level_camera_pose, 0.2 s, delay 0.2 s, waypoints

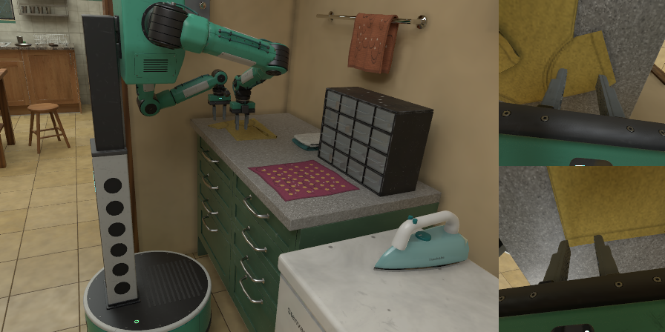R -13 515 1747, 0 100 0, 94 0 33, 32. L -131 526 1941, 2 100 1, -95 2 -33, 39. Base. Camera 1485, 2 38 93, 100 -5 0
R497629687500600500594500533032 L467631735502600501405502467039 B500500500

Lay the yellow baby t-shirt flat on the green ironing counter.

R497629687501600500595499533032 L464631735501600501405501468039
